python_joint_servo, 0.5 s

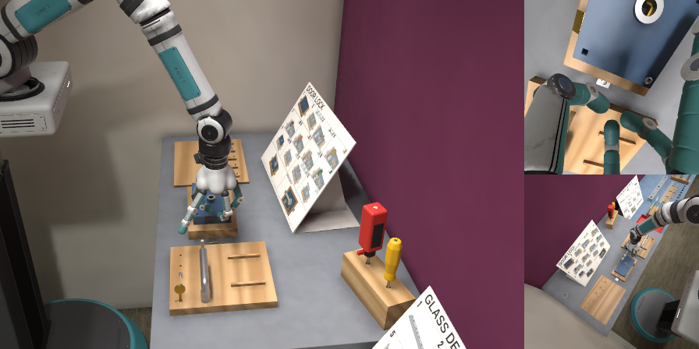R joints 22 49 103 1 28 9, 539 -192 903, 0 1 -100, 85 -53 0, 19, tips 0 -17 133, 113 -37 129, 11 14 133, -10 14 133, -112 -37 129. Torso joints 826. Base. Camera 452 -1350 1713, 15 85 -51, 99 -16 2
arm.servo_j([0.384, 0.857, 1.800, 0.014, 0.485, 0.163])
arm.gripper.move(0.019)
arm.move_thumb(0.000, -0.017, 0.133)
arm.move_index(0.113, -0.037, 0.129)
arm.move_middle(0.011, 0.014, 0.133)
arm.move_ring(-0.010, 0.014, 0.133)
arm.move_little(-0.112, -0.037, 0.129)
torso.move(0.826)
base.move(0.000, 0.000, 0.000)

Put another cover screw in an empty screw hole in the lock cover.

arm.servo_j([0.479, 0.846, 1.828, 0.001, 0.469, -0.628])
arm.move_thumb(0.000, -0.018, 0.133)
arm.move_little(-0.112, -0.036, 0.130)
